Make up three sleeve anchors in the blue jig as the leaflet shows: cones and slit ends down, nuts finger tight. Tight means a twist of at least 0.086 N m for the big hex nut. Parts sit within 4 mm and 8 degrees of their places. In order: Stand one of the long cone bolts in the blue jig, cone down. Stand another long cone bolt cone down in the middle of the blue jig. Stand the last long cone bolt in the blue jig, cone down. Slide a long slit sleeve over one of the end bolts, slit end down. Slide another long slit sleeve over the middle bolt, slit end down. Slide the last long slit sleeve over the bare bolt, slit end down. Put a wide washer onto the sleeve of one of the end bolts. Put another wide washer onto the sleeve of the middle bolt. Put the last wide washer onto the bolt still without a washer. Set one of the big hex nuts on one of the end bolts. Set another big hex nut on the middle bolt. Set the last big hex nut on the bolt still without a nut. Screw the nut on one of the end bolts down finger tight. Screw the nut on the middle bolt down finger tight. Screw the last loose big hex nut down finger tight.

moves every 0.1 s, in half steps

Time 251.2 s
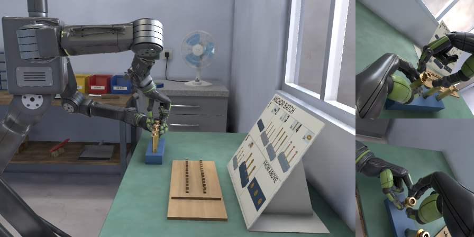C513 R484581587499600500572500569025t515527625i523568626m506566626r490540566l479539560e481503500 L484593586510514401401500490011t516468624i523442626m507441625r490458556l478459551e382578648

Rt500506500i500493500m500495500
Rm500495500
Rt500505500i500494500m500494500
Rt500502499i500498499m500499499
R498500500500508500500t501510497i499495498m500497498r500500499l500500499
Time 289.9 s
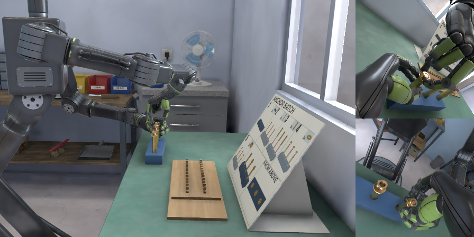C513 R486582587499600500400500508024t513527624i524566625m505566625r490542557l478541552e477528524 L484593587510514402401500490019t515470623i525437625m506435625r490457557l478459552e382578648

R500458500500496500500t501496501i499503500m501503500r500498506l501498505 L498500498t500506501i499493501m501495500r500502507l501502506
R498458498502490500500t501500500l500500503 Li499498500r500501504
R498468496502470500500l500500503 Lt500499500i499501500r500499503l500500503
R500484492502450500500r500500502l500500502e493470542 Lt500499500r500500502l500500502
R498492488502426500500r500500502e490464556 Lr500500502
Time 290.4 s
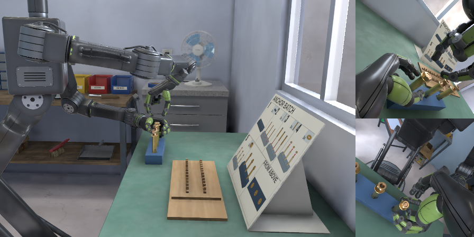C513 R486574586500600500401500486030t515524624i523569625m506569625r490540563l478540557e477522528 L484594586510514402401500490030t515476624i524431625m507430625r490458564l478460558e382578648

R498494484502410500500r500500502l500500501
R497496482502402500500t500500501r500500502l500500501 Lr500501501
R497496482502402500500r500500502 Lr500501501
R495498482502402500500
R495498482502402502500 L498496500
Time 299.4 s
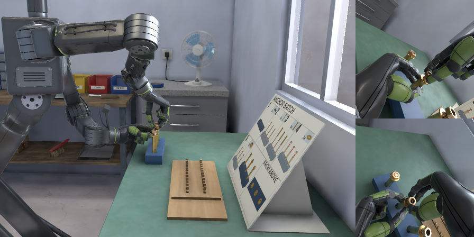C513 R485581567500600500587500549011t514534624i525562626m506559625r490540564l479539557e480502487 L482592567597513479479500402011t516467624i524440625m506441625r490457556l478459551e395585617

R494498504498604498500t503518494i498489496m500493497r500500497l501501497
R496498504498606498500t504520493i497488496m500492497r500500497e509526598 Lt499482494l500499500
R496498502496604498500t505522492i497487495m499491496r500500497l500500498
R496498502496604498500m499491496r500500497l500500498e499516590
R496498502496604498500l500500498e494506580
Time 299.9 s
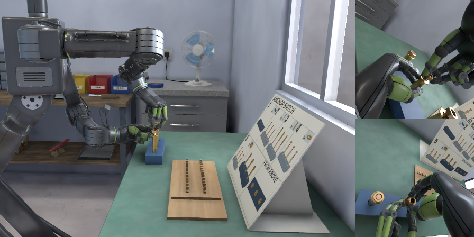C513 R485581568500600500590501457011t513535624i524562626m505559625r491540559l479539554e481509510 L482592567597513479479500402011t516467624i524440625m506441625r490457556l478458551e395585617

R498496504496606498500r500501498l500501498e488484578 Le498500500
R498496504496606498500e488480568 Le506498504
R500496502498604498500e488488550 Le504498504
R500496500498604498500t505522492i498486496r499501499l500501499e491500536
R500496500498604498500e495504522 Le498500500
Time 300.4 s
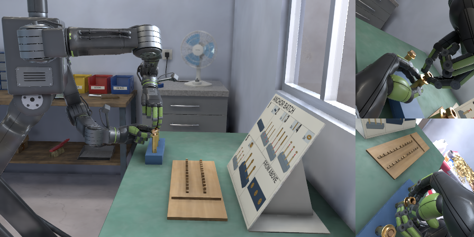C513 R485581568500600500513500401010t514535624i524562626m505559625r490541557l479541552e479507526 L482592567597513479479500402011t516467624i524440625m506441625r490457556l478458551e396585617

R500496500498602500500
R500496500498604500500i497485495r500501499l500501500
R500496498498602498500
R500498496500602498500
R498496496500602498500e510508448
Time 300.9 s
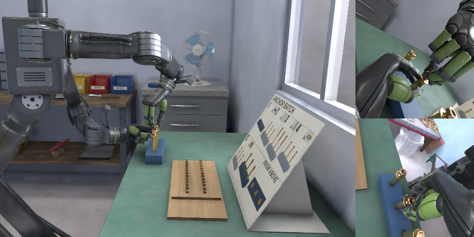C513 R486582568500600499426500433010t514535624i524562626m505558624r490542556l478542551e480512522 L482592567597513479479500402011t516467624i524440625m506441625r490457556l478458551e396585617

R498496496498604498500
R500498498498604500500e510516426
R498498496498602500500t505522492i497485494m500493497r500501499
R496498496498604498500
R498498498498586498500
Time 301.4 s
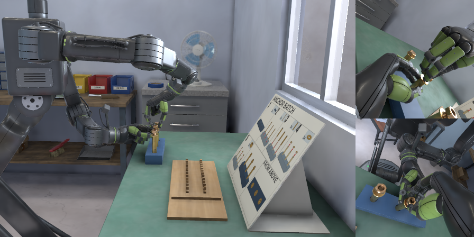C513 R486581568500600499403501524010t514535625i524562626m505558624r490543556l478542551e481514501 L482592567597513479479500402011t515467624i524440625m506441625r490457556l478458551e396586617

R498496498500544500500
hold
R496498502
hold
hold
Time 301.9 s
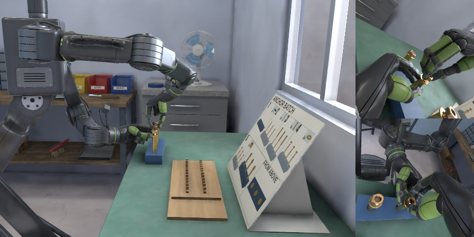C513 R486581568500600499410500543010t515535625i524562626m505558624r490543556l478542551e481514496 L482592567597513479479500402011t515467624i524440625m506441625r490457556l478458551e396586617

hold
R498496500t503514496i499491497m500496499
Rt501502500i500498500m500499500
Rt500498500i500502500m500502500
R496496500500492500500t500497500i499504500m500504500
R498496502502454500500t500492499i500508499m500508500r500499501l500499501
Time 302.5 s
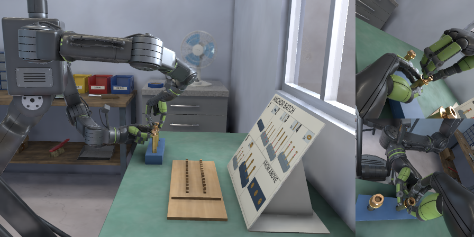C513 R485581567500600499409500540016t514531625i524564626m505560625r490543556l478542551e481514496 L482592567597513479479500402011t515467624i524440625m506441625r490457556l478458551e396586617

R500498504502414500500t501491499i500506499m500511500r500499502l500500503
R498498504502396500500t501494499m501507500r500498506l500499504
R496498504502390502500t500498500m501502500r500499504l501498506
R496498502502390502500r500497504
R496498502502390500500t500501500r500498503l500500502
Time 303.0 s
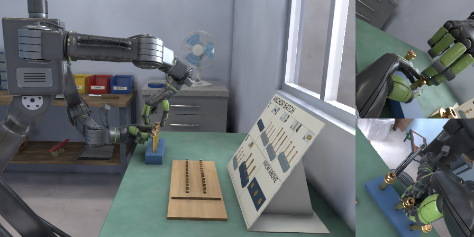C513 R485581568500600500412500452031t515523624i524570625m506569625r490540561l479540557e480514518 L482592567597513479479500402011t515467624i524440625m506441625r490457556l478458551e396586617

R498498502500390500500i500499500r500499503l500500502e488476556
R498498500500390500500
R498498500502390500500
R496500500502392500500r500501501l501499501
R496498500502394500500r500501501
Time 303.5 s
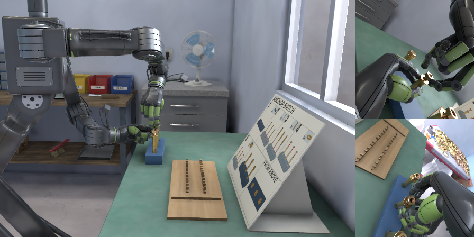C513 R485581568500600500496500400029t515524624i524569625m506569625r490539565l479539560e479507526 L482592567597513479479500402011t515467624i524440625m506441625r490457556l478458551e396585617

R498498498500392500500r500501501
R498498498500392500500
R498498498502394502500
R498498498502394502500
R498500496502400502500e508482438
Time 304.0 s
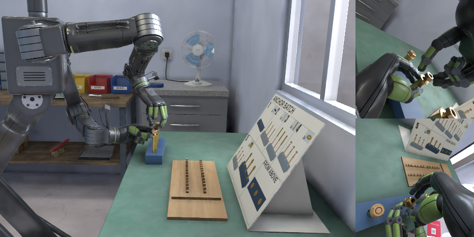C513 R485581568500600500583500444029t515524624i524569625m506569625r490540566l479539560e480498519 L482592567597513479479500402011t515467624i524440625m506441625r490457556l478458551e396585617

R498498498500438500500
R498498500500478500500
hold
hold
hold
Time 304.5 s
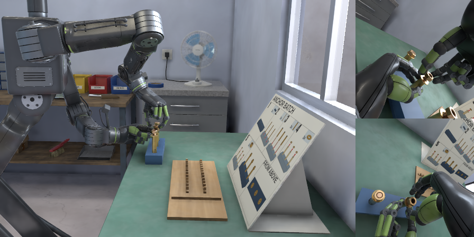C513 R484581568500600499595500469029t515524624i524569625m506569625r490540566l479539560e480497513 L482592567597513479479500402011t515467624i524440625m506441625r490457556l478458551e396585617

hold
R500498498
hold
R500498500
hold
hold
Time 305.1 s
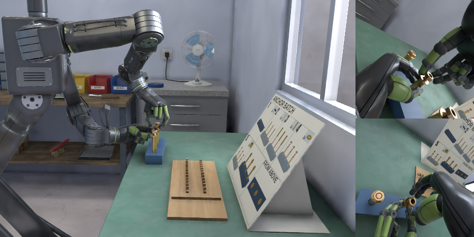C513 R485581568500600499595500469029t515524624i524569625m506569625r490540566l479539560e480497513 L482592567597513479479500402011t515467624i524440625m506441625r490457556l478458551e396585617

R500498498t500504500i500496500m500496500e504512488
Re504518488
Rt500504500i500496500m500496500
Rt500504500i500496500m500496500
Ri500496500m500496500
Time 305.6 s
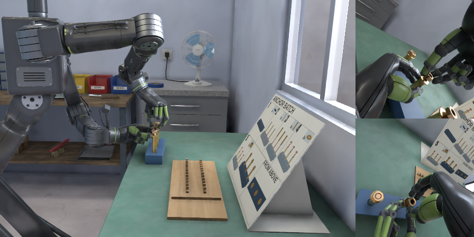C513 R485581568500600500595500469018t515530624i524563625m506563625r490540566l479539560e481499512 L482592567597513479479500402011t515467624i524440625m506441625r490457556l478458551e396585617

Rt500503500i500496500m500496500
Rt500504500i500496500m500496500
R498498500502506500500t500503499i499499499m500499499l500500499
R498500500500542498500t501510497i499496498m500497498r500500498l500500498
R498500502498580498500t502517494i498493497m499494497r500500497l500500497
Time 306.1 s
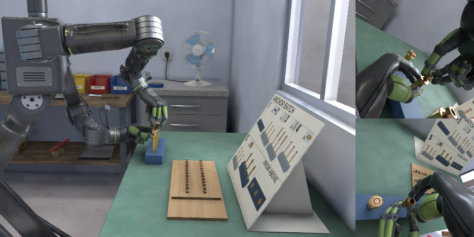C513 R485581568500600500586500450013t515532624i524561625m506560624r490540564l479539559e481501514 L482592567597513479479500402011t515467624i524440625m506441625r490457556l478458551e396585617

R498500504498598500500t502518494i499491497m499493497l501500497
R498498502498602500500t503518494i498490497m500493497r500500497
R498498500498602498500t503518494i498489497m500493497r500500497l501501497e491514542
R498498500498602498500e491500538 Le500496500
R500498502498602498500r500500497l500500498
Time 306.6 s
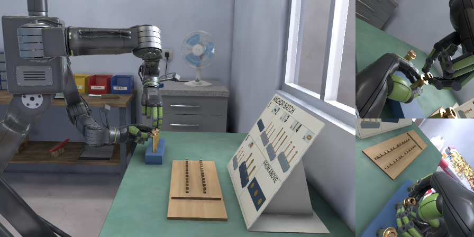C513 R485581568501600500508500400012t514534623i523561625m506560624r491540560l479540554e479506525 L482593567597513479479500402011t515467624i524440625m506441625r490457556l478458551e396584617

R500498502498602500500l500500498
R500498500500602500500r499501497l500500498
R500498498500600498500
R500498498498600498500
R500498498498600500500t504518494r500501499l500501499
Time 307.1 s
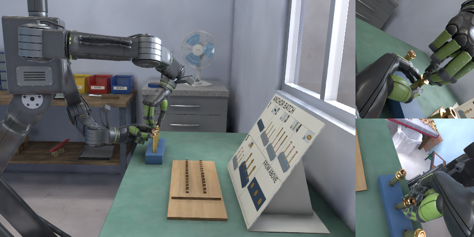C513 R486581568501600500423500436011t514534624i524561625m506560624r490541557l479540552e479514522 L482592567597513479479500402011t515467624i524440625m506441625r490457556l478458551e396585617

R500498496500602500500
R498498496500602498500
R498500496498602498500i498488496r500502499l500501499
R498500496498602500500
R498500496498602500500
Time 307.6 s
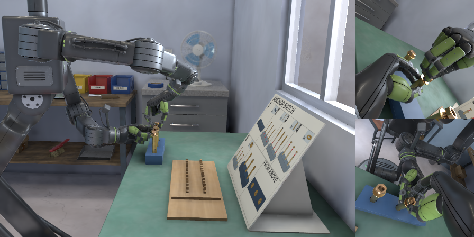C513 R486581567500600500404500527011t515534624i524561625m506559624r490543556l478542551e481517502 L482592567597513479479500402011t515467624i524440625m506441625r490457556l478458551e396585617

R498500496498602498500
R496500496498602498500 Lt498483494m499511495
R496500498498594498500
R496500498500558498500
R496500500500522498500
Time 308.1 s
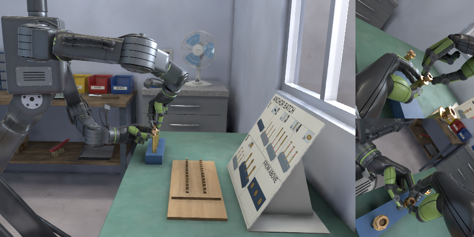C513 R486581567500600500447500585011t515534624i524561625m506559624r490543556l478542551e478514481 L482592567597513479479500402011t515467624i524441625m506441625r490457556l478458551e396585617

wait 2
R496500500500498500500
hold
Rt502509497i499494498m500497499
R498498500t499500500i500499500m500500501
Rt500498500i500502500m500502500
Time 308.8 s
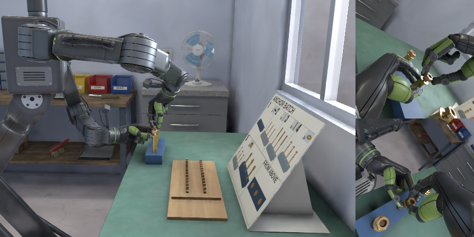C513 R486581567500600500447500585013t514533624i524562626m506560624r490543556l478542551e478514481 L482592567597513479479500402011t515467624i524441625m506441625r490457556l478458551e396585617

Rt500496500i500504500m500504500
R498498500500476500500t501493500i500507500m500508500r500499502l500499501
R498498502502434500500i500506500m500509501r500496503l501498505 Lt500482494
R500498504502406500500m501508501r500499505l500499504
R500496506502396500500m500502500r500499504l501498504
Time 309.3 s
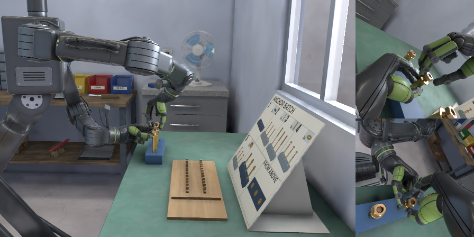C513 R486581567500600500418500557029t515525624i524569626m506570625r490540559l478540554e480516490 L482592567597513479479500402011t515467624i524441625m506441625r490457556l478458551e396585617

R498496506502392502500m500499500l501499504
R496496504502392502500r500501504l501500504
R498496504502394500500r500501503
R498496504502394500500r500500502
R498498504500394500500r500499501l500500501
